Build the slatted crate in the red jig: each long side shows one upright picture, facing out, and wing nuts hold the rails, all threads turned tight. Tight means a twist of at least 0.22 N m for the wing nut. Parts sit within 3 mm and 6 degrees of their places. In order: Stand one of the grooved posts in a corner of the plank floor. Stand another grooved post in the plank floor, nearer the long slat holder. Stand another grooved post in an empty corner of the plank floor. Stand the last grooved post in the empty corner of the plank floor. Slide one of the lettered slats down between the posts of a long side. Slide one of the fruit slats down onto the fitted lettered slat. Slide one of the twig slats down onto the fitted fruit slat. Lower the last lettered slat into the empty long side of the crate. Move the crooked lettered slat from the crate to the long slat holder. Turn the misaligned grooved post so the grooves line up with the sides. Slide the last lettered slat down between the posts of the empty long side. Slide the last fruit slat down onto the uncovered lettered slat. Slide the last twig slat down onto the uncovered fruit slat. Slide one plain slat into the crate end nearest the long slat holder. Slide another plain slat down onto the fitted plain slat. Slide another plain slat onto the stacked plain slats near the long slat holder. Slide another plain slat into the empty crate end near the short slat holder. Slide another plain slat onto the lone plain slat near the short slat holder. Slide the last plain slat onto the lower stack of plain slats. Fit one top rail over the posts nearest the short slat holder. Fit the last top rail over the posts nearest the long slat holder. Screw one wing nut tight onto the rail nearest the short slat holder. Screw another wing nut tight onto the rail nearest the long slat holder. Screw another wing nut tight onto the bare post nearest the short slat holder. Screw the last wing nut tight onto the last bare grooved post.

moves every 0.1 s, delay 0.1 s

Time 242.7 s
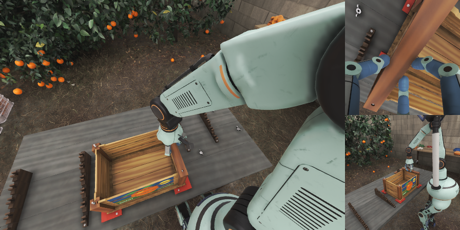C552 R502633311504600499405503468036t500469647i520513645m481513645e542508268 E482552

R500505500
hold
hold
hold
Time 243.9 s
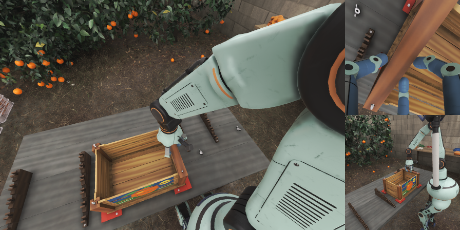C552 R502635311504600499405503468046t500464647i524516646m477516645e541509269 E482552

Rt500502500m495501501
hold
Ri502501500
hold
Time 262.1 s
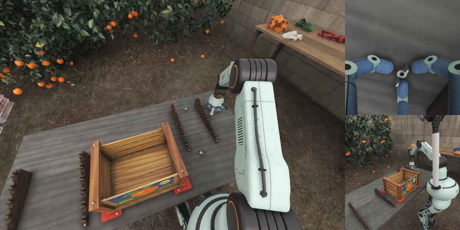C552 R572681399500600499401500490028t500478633i519511633m481511633e561562334 E482552

Rt500504500i495497500m505498500
Rt500503500i495497500m505498500
Rt500503500i495497500m505498500
Rt500504500i495497500m505497500
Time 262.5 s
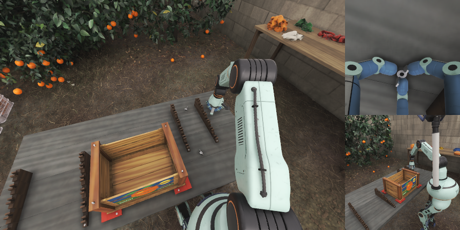C552 R572681399500600499401500490016t500483633i513507633m486508633e561562334 E482552

Rt500504500i495497500m505497500
Rt500499500i500500499m505497500
Rt500501498i497498497m503498497
Rt500504497i494497495m505497495
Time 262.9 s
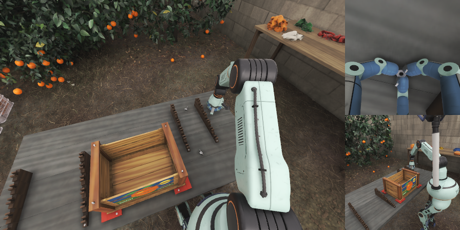C552 R572681399500600499401500490012t500483634i511506634m490507634e561562334 E482552

Rt500507496i491495494m506496494
Ri492496495
hold
Rt500505497
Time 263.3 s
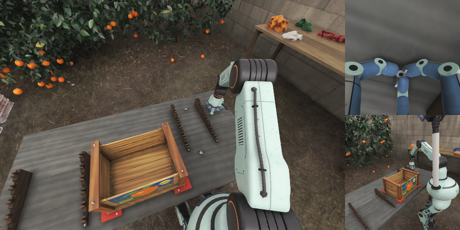C552 R572681399500600499401500490010t500485632i510506632m490506632e561562334 E482552

hold
hold
R500487500500497500500
R498473499500493500500
R492461493500484500500
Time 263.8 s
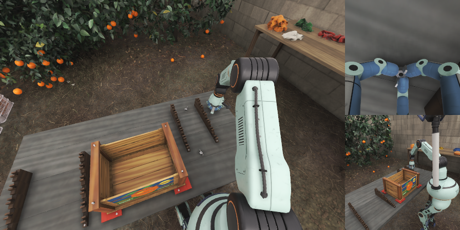C552 R572677399500600499401500486010t500485632i510506632m490506632e561561333 E482552

R484456487500475500500
R472459478500471500500
R463468471499470500500
R457473467499470500500
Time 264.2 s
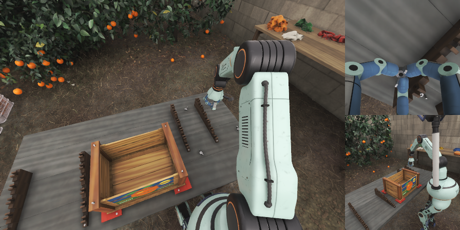C552 R563660392500600500412500452010t500485632i510506632m490506632e557546325 E482552

R455477465499472500500
R455479464499473500500i494496496
R454479464500472500500
R454479465499472500500
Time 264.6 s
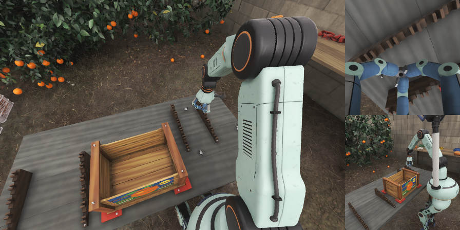C552 R541649374500600500445500416010t500485632i510506632m490506632e545529309 E482552

R454479465499472500500
R455479465499472501500
R455479465499472501500
R455479465499473500500
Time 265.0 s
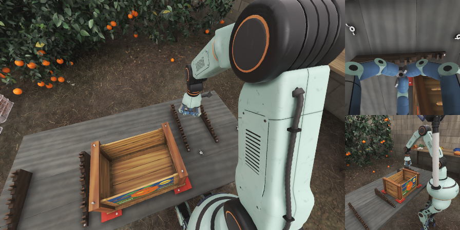C552 R522640359500600500485500401010t500485632i510505632m490506632e539520296 E482552

R454479465499473500500
R456479466499473501500
R458481467499474501500
R465485473499479500500
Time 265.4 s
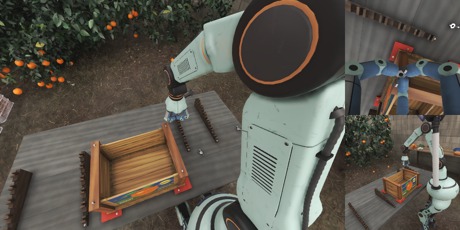C552 R505632345501600500520500402010t500485632i510505632m490506632e537515286 E482552

R474490481499485500500i494496496m505495495
R485499489499491501500
R494507496
hold
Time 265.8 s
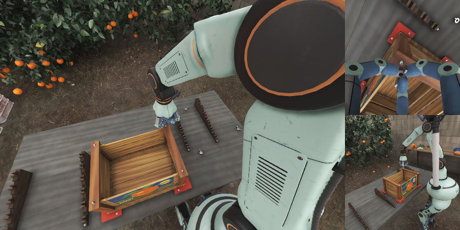C552 R495630338500600499540499408010t500485632i510505632m490506632e535514282 E482552

R500502500
hold
hold
R500505500501500500500
R501509500502500500500
